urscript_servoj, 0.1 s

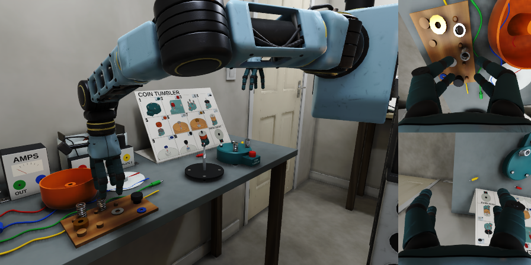R joints 109 63 -92 102 -78 103 130, 459 -296 273, 0 0 -100, 0 100 0, 112, tips 19 -66 131, 19 66 131, -19 66 131, -19 -66 131. L joints 95 72 -113 83 -86 72 -8, 474 465 63, 0 0 -100, 95 -32 0, 37, tips 19 27 131, 19 -27 131, -19 -27 131, -19 27 131. Torso joints 688. Base. Camera -21 740 321, 60 -77 -23, -79 -61 -1
servoj([1.8960, 1.0946, -1.6032, 1.7806, -1.3689, 1.7891, 2.2765]) # right
rq_move(0) # right
set_thumb([0.019, -0.066, 0.131]) # right
set_index([0.019, 0.066, 0.131]) # right
set_middle([-0.019, 0.066, 0.131]) # right
set_ring([-0.019, -0.066, 0.131]) # right
servoj([1.6613, 1.2511, -1.9721, 1.4434, -1.4959, 1.2632, -0.1473]) # left
rq_move(170) # left
set_thumb([0.019, 0.027, 0.131]) # left
set_index([0.019, -0.027, 0.131]) # left
set_middle([-0.019, -0.027, 0.131]) # left
set_ring([-0.019, 0.027, 0.131]) # left
set_torso([0.688])
set_base([0.000, 0.000, 0.0000])

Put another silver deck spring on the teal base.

servoj([1.8944, 1.0959, -1.6042, 1.7825, -1.3702, 1.7869, 2.2768]) # right
servoj([1.6715, 1.2470, -1.9995, 1.4417, -1.4888, 1.2456, -0.1820]) # left
set_torso([0.689])
set_base([0.000, 0.000, -0.0003])
